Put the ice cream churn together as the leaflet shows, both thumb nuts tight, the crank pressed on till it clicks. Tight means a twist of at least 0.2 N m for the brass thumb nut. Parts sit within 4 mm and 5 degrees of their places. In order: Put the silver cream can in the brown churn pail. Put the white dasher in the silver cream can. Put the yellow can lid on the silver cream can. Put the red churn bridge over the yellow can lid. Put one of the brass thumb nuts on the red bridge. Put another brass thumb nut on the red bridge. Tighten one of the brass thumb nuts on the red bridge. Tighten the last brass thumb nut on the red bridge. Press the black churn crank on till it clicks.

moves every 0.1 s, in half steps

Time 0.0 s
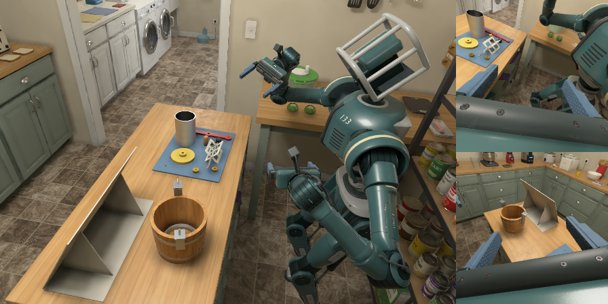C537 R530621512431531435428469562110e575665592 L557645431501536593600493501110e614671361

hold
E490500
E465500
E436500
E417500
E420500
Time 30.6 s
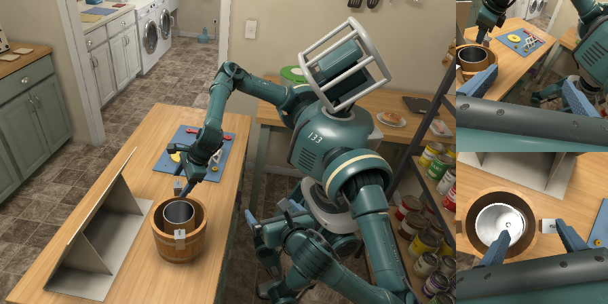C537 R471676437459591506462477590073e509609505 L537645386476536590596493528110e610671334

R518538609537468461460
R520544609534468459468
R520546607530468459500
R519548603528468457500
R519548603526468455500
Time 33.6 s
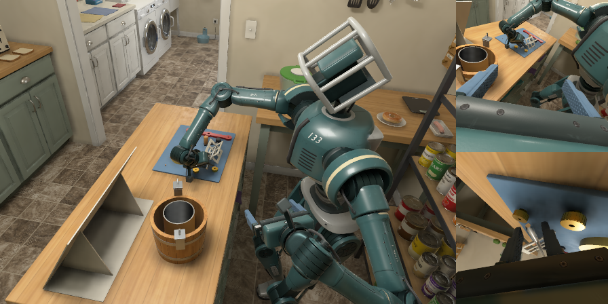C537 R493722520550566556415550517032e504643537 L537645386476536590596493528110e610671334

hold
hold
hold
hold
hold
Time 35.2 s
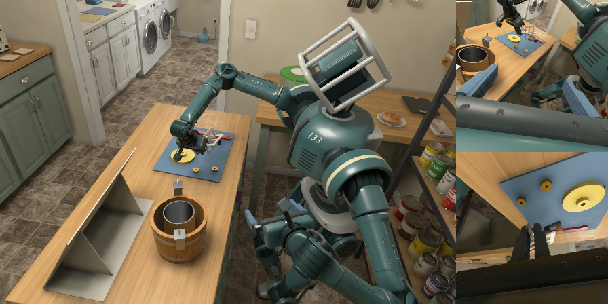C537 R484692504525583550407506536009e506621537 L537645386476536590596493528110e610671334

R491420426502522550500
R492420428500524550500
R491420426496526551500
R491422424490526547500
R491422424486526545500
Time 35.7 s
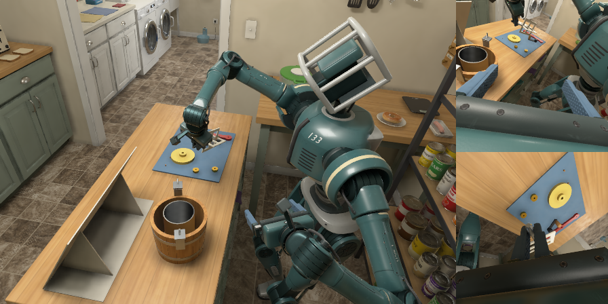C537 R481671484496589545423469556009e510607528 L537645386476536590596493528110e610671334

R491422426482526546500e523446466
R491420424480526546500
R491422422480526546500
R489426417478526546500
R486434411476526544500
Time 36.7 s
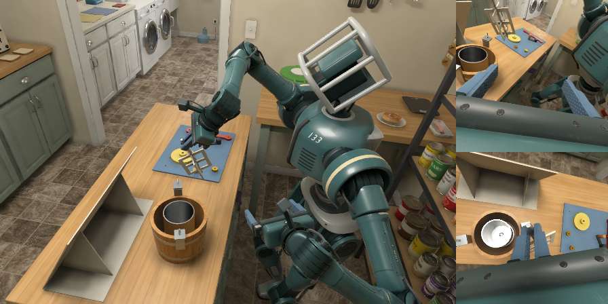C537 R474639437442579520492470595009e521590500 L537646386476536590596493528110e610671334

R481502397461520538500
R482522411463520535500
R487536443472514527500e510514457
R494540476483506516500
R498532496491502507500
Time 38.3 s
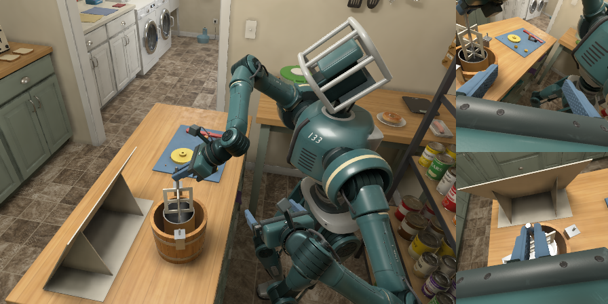C537 R471652419424564508510500600009e522596486 L537645386476536590596493528110e610671334

R500582500
R502596500
R502598500498500500500e475556486
R500582500e473558492
R500562502e476552498
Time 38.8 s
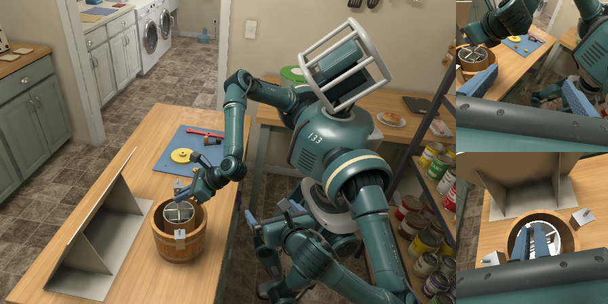C537 R471675418424564507510500600009e517608482 L537646386476536590596493528110e610671334

R500542502e480542500
R502524500e486528503
R500512500e496512496
R500504500e500504498
hold
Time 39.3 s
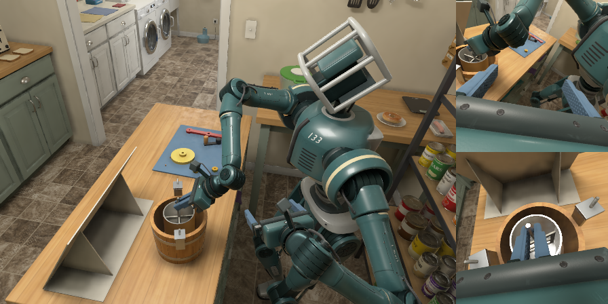C537 R471682419424564507510500600009e514615482 L537646386476536590596493528110e610671334

hold
hold
R500500500500500500535
hold
hold
hold
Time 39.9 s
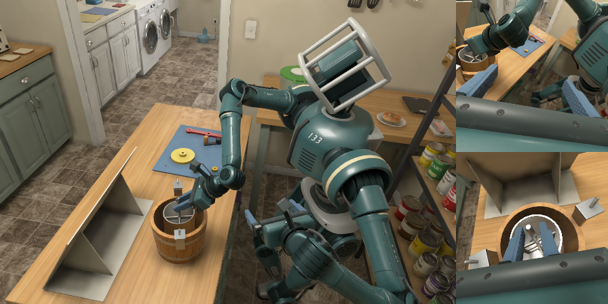C537 R470682419424564508510500600030e514615482 L537645386476536590596493528110e610671334

hold
hold
hold
hold
R500470500
R500440504
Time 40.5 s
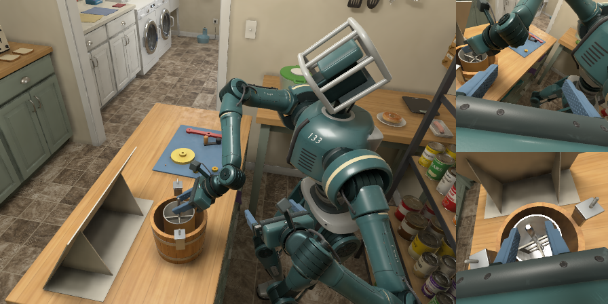C537 R471680418424564508510500599044e514614483 L537646386476536590596493528110e610671334

R497426528500500498500
R495436559500498496512
R490464585500498496500
R487498602500498496500
R486516610500498496500e487482600
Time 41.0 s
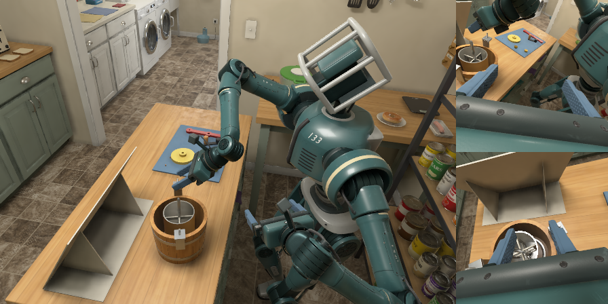C537 R469668435426566506509500600056e512604501 L537645386476536590596493528110e610671334

R488520610500498496500
R490520609502498496500
R490522609502498496500
R488524608499498494500e509502602
R488528608
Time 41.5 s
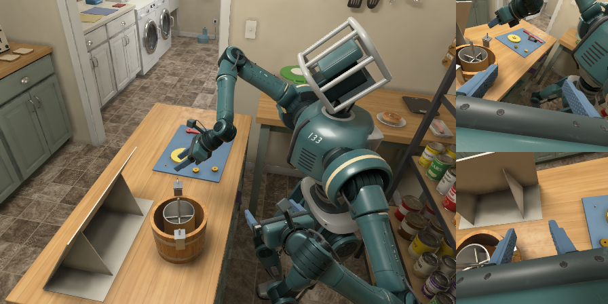C537 R466674463428570504506500600056e512603528 L537645386476536590596493528110e610671334

R487532606500498496500
R487538604502498496500e517538603
R487542604501498494500e520564611
R489544603e528572610
R489548599500498496500e537570601
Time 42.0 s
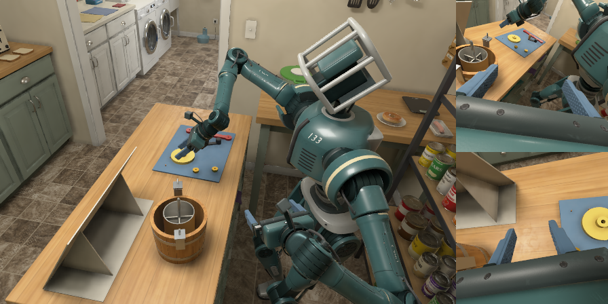C537 R463684491431573503504500600056e517615556 L537645386476536590596493528110e610671334

R488550595500498496500e544570590
R488554595500498496500e552572584
R489558597500498496500
R488558595500498496500
R488556593500498496500e559546553
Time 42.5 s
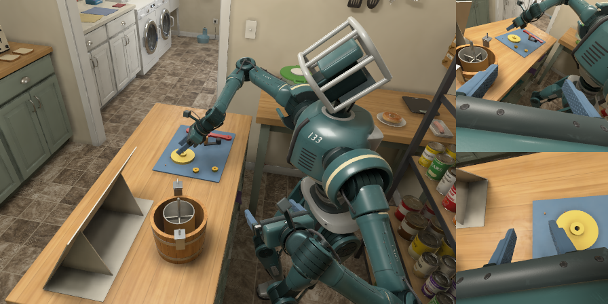C537 R460699516434575501502500600056e530630577 L537645386476536590596493528110e610671334

R490558593500498496500
R490556593500498496500
R491544575
R495532553500500498500
R497520530
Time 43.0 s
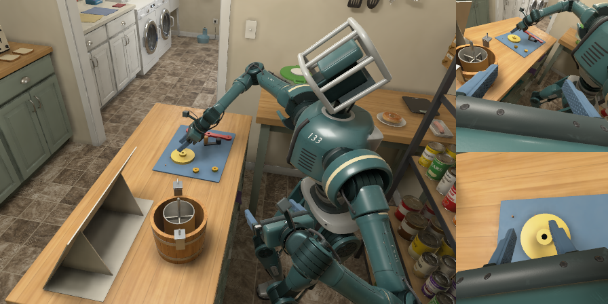C537 R458711537436577500500500600056e542638585 L537645386476536590596493528110e610671334

hold
R500502502
R500500500
hold
hold
R505522506
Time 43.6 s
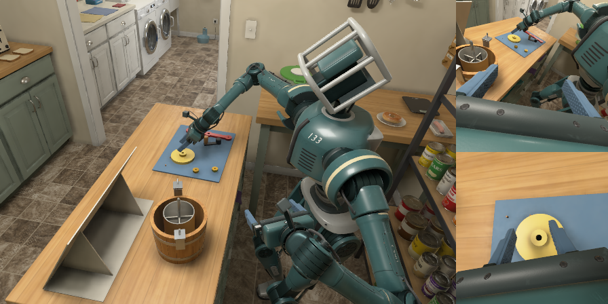C537 R458713538437577500501500600056e542638585 L537645386476536590596493528110e610671334

R507546511500500498500
R507556509
R502548504
R502530500
R500510500
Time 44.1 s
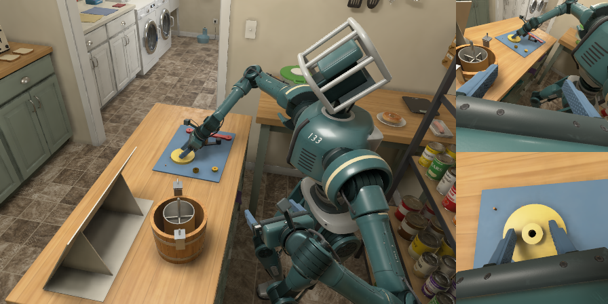C537 R460724540437578500500500600056e540641584 L537645386476536590596493528110e610671334

hold
R500498500500500500460
R500500500500500500460
R500500500500500500460
R500500500500500500460
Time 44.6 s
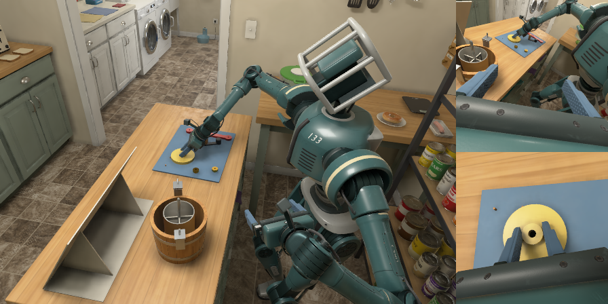C537 R460724540437578500500500600033e540641584 L537645386476536590596493528110e610671334

R500500500500500500465
hold
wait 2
R500472500500498500500
R502442496500496500500
R506420473500492500500
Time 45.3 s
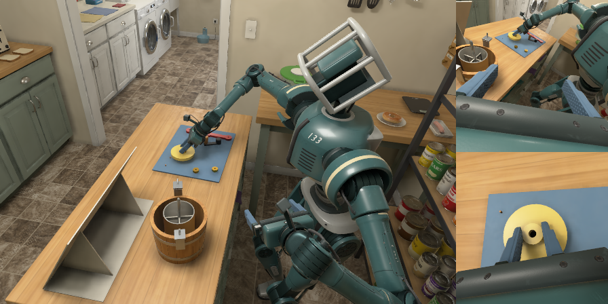C537 R460716539437578499499500600032e543640585 L537645386476536590596493528110e610671334

R513418449500488500500
R519428424502484500500
R522440410500482500500
R522444404500480500500
R524446404500480500500
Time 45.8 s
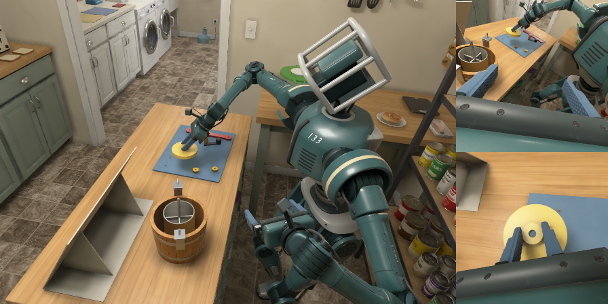C537 R465699518438578490483500599032e540636584 L537645386476536590596493528110e610671334

R524446404500480500500
R524446404500480500500e455472466
R523444402500480500500e452466462
R525444401500480500500e452466456
R525448401500480500500e451466450
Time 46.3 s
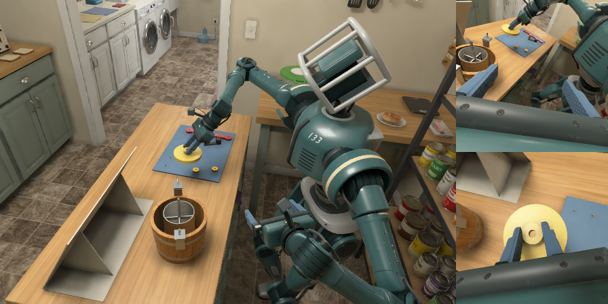C537 R471684492441578479466500594032e529629575 L537646386476536590596493528110e610671334

R525452401500480500500e453464448
R525452399498480500500e454464440
R527456399498480500500e456468434
R527462397500480500500e458466431
R527466395500480500500
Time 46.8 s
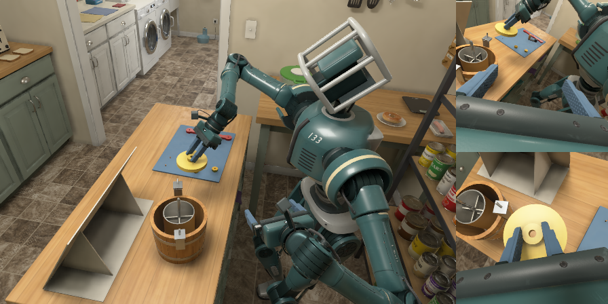C537 R477674468445578470452500588032e517620559 L537645386476536590596493528110e610671334

R526468391500480500500
R527472393498480500500
R528478391498478500500e472480414
R527482397500480500500e479480418
R521486420500484500500e486486433
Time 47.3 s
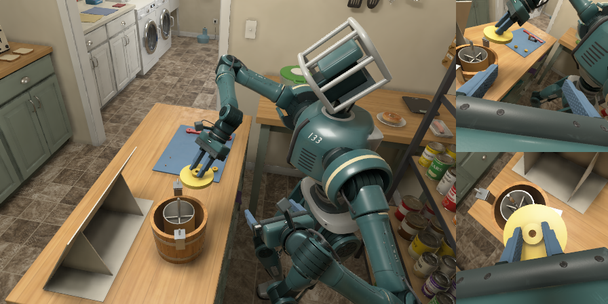C537 R484667438452578460435499576032e508614537 L537646386476536590596493528110e610671334

R515492444498490500500
R509496469498494500500
R505498484
R501498492
hold
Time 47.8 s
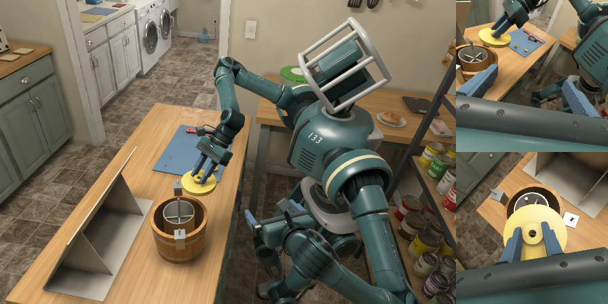C537 R486666431453578458433500574032e507614529 L537646386476536590596493528110e610671334

hold
hold
R480500478
R456500456
R440502437
R436506435
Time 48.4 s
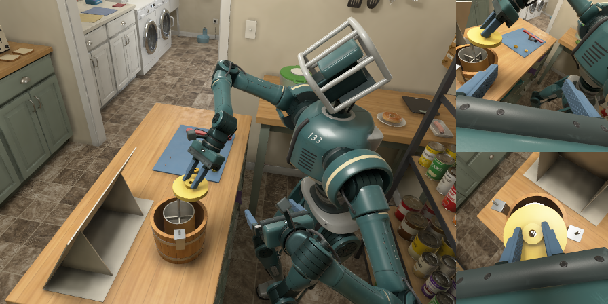C537 R478666424454578458433500574032e506615522 L537646386476536590596493528110e610671334

R454514452
R474526474
R489536491
R496546498e496518496
R500552500e496518498
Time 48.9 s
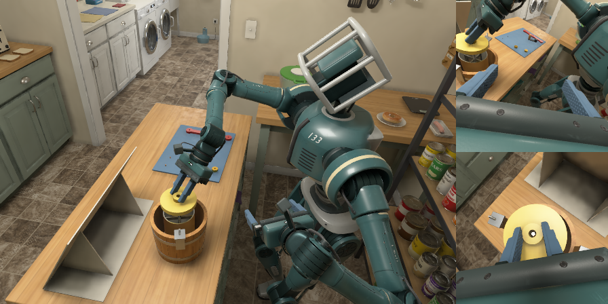C537 R471672417453578458433500574032e504621514 L537645386476536590596493528110e610671334

R500556502
R500552502
R500542500
R500524500
R500510500
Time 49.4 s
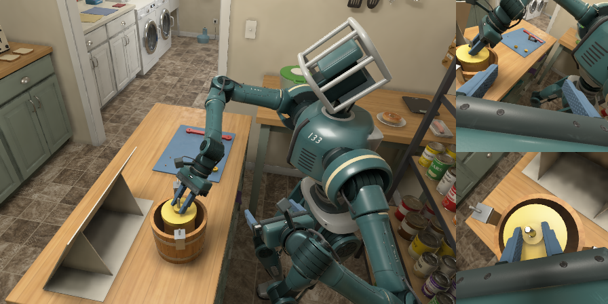C537 R471685417453577458432500574032e503626514 L537645386476536590596493528110e610671334

hold
R500502500
hold
hold
R500498500500500498524
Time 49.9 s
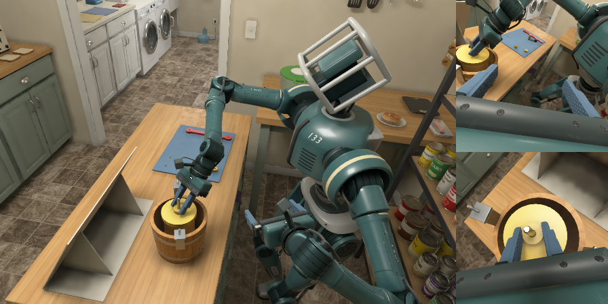C537 R471686417453578458433500574032e503627513 L537645386476536590596493528110e610671334

hold
hold
hold
hold
hold
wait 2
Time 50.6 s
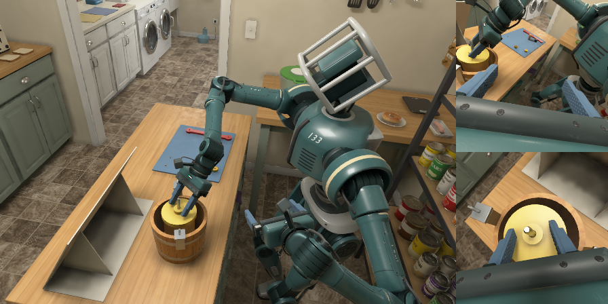C537 R471686417454578458433500574056e503626514 L537645386476536590596493528110e610671334

R500472502
R501444506500502500500
R502426526500506500500
R505434552502510498490e512454543
R503464580502514498500
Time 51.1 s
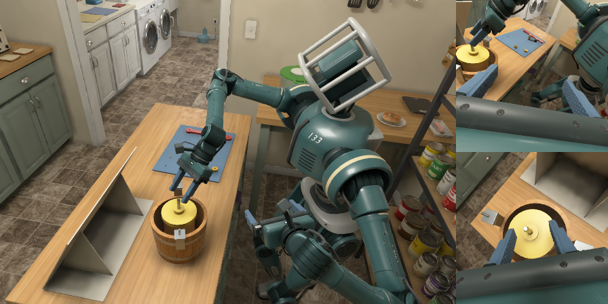C537 R472673422452578460436500577054e504619519 L537646386476536590596493528110e610671334

R503502600502516498500
R502526610502518498500
R502530610502518498500
R504532610502518498500e522510586
R504532610502518498500e528508586
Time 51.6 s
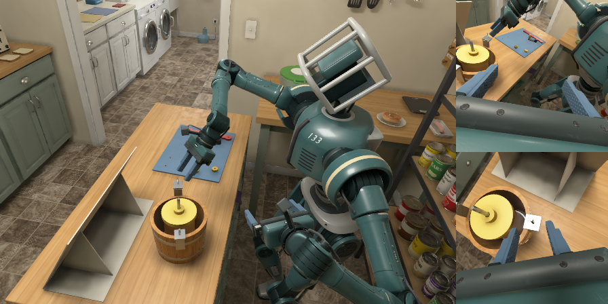C537 R473677450448579468448501586046e508620541 L537645386476536590596493528110e610671334

R504530608502518498500
R504530608502518498500
R504532608500518500500
R504532608500518500500e549524582
R504530610502518500500e557520581
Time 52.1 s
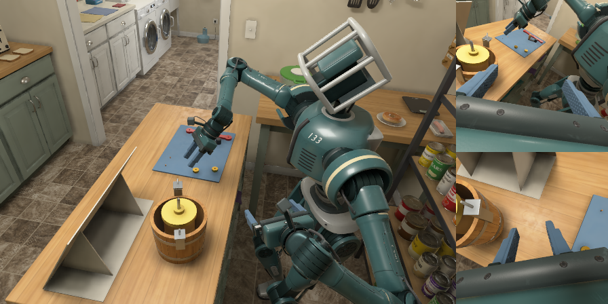C537 R474685479445580477463501593046e519625564 L537645386476536590596493528110e610671334

R504528608502516502500e563526577
R504530608502518502500e567530570
R504532608500518500500e572530564
R504530608500518500500e578530559
R504530608500518500500e583530557
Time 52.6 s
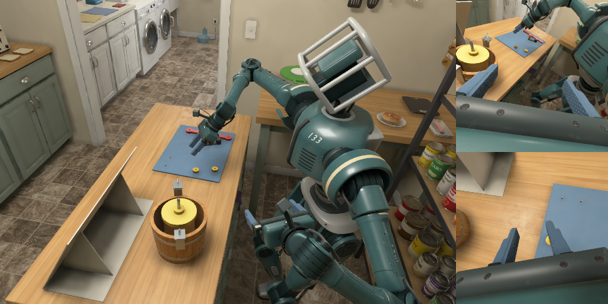C537 R475693507441580486477500597046e537633582 L537645386476536590596493528110e610671334

R504530610500518502500
R504532610500518502500
R504530608502518500500
R504530608502518500500
R504530610500518500500
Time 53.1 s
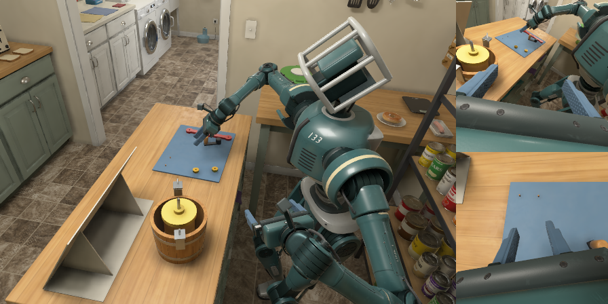C537 R476700533439579495492500600046e559640592 L537645386476536590596493528110e610671334

R506530610500518502500
R504528608500518502500e567520508
R504530610500518500500
R504530608500518500500
R506532610500518500500
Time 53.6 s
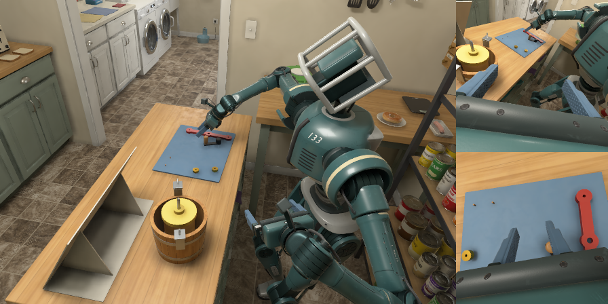C537 R478709564439579505509500600046e576644594 L537645386476536590596493528110e610671334

R506530608500518502500
R505528604500516502500
R506524586500514500500e514506499
R503516560500510500500e510508499
R501508532
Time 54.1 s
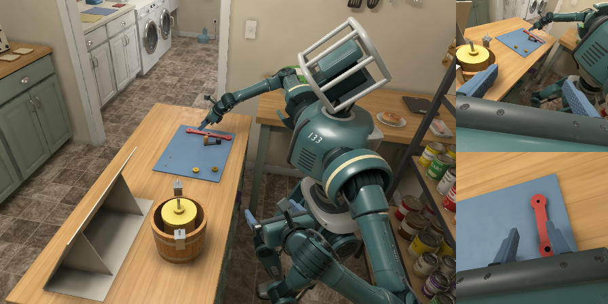C537 R479715588439578513522500598046e581645594 L537645386476536590596493528110e610671334

R501504514502502500500
hold
hold
hold
hold
R505524506
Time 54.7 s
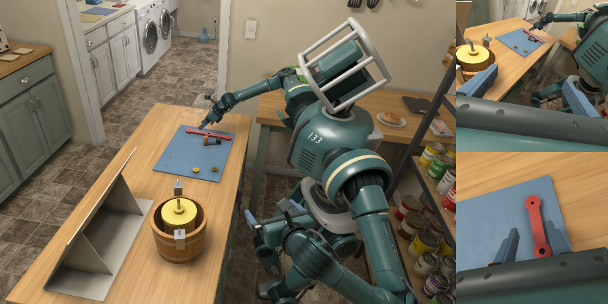C537 R479716590440578515523500597046e582645594 L537645386476536590596493528110e610671334

R509546511498500502500
R509556509
R504548504e474492500
R500530500
R500512500
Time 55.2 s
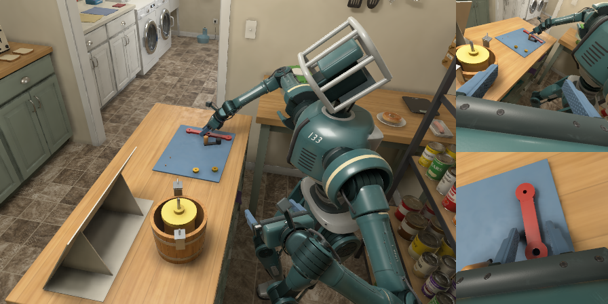C537 R481727592439578514523500597046e577644594 L537645386476536590596493528110e610671334

hold
R500498500500500500460
R500498500500500500460
R500500500500500500460
R500500500500500500463
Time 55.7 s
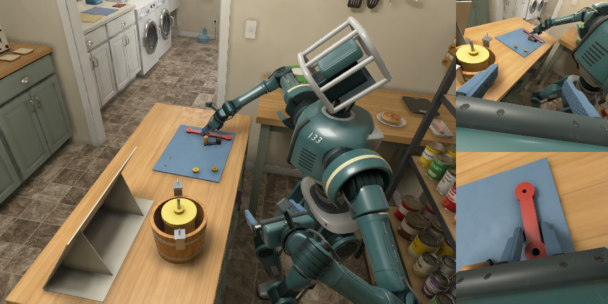C537 R481727592439578514523501597027e577644594 L537646386476536590596493528110e610671334

hold
R500500500
hold
hold
R500470500500498500500
R501440494500494500500
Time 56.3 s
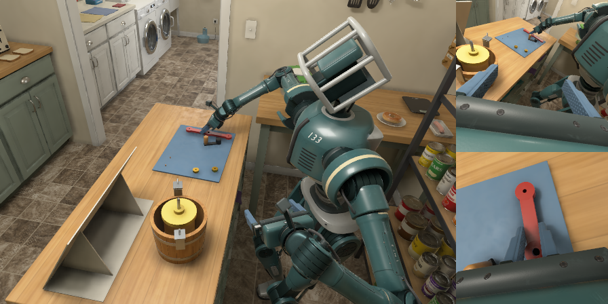C537 R481724592439578513522501598023e578644594 L537646386476536590596493528110e610671334

R503424464502486500500
R504430429502476500500
R503444401500470500500
R504460391500466500500
R506468383500464500500e492500501
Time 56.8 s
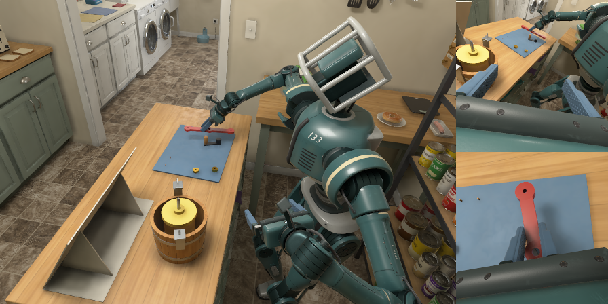C537 R482709570437578499498500600023e584642594 L537645386476536590596493528110e610671334

R505468381500464500500e484502501
R507468381500466500500e474502500
R508468383500466500500
R508468383500464500500
R508470385500464498500
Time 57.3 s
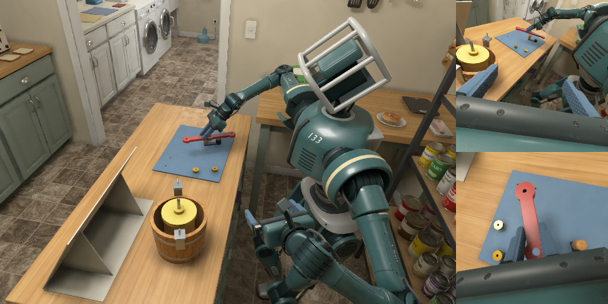C537 R483701539441578480467499594023e576642595 L537645386476536590596493528110e610671334

R508468385500464498500
R508468385500466500500
R510468385500466500500
R510468385500466500500
R510468385498466500500
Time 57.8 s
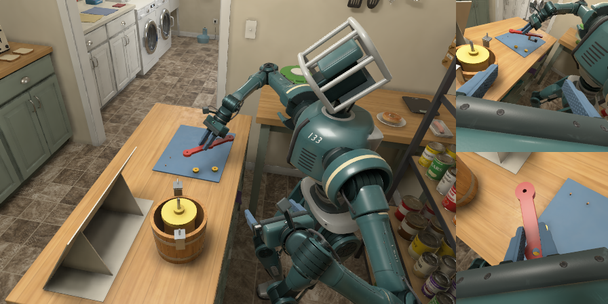C537 R485693509450578463440500580023e557640592 L537645386476536590596493528110e610671334

R510468385498464500500e411480466 Le498500500
R510468385500464500500e406476456
R510466387500466500500e407474446
R510468387500466500500e410474440
R510468389500466500500e416472433
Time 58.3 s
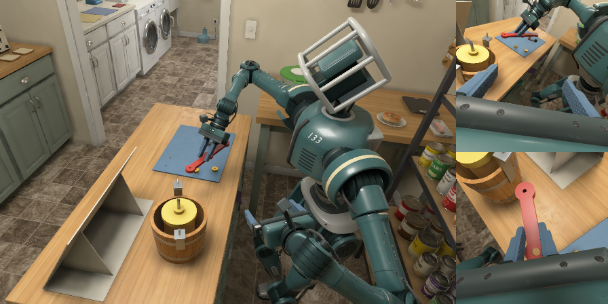C537 R488684479464578449418500557023e533634579 L537646386476536590596493528110e610671334

R510468387498466500500e421472427
R508468387498464500500
R504470387500464500500
R500472388500466500500
R494474388500466500500
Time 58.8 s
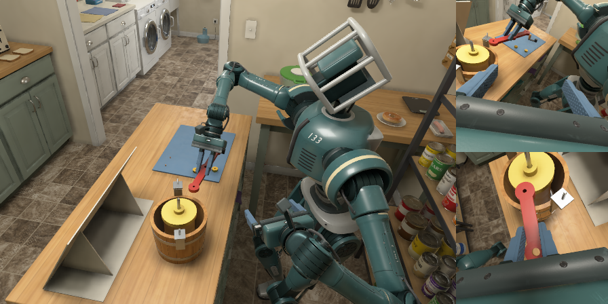C537 R489678452480578441405500532023e514628558 L537645386476536590596493528110e610671334

R490472386498464500500e451492400
R486474389498464500500
R482478391498466500500
R476480390500466500500
R473482396500468500500
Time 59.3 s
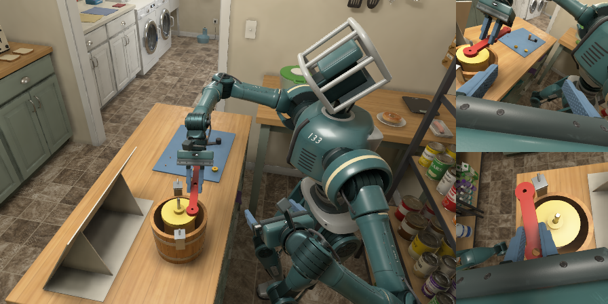C537 R484671420502578438400500497023e503629529 L537645386476536590596493528110e610671334

R479486420498474500500
R485492445498482500500
R487494471500490502500
R493496485500494500500
R495496492
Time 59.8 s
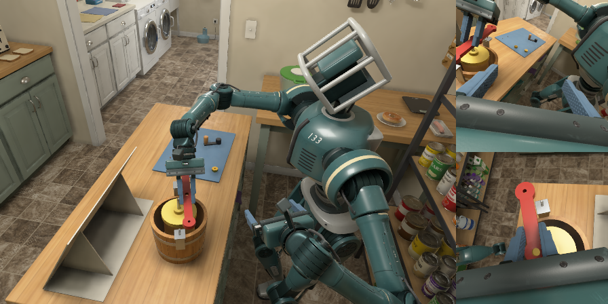C537 R481670408510578438401501484023e502632512 L537646386476536590596493528110e610671334

hold
hold
R500500500
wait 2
R480502504
R464508507
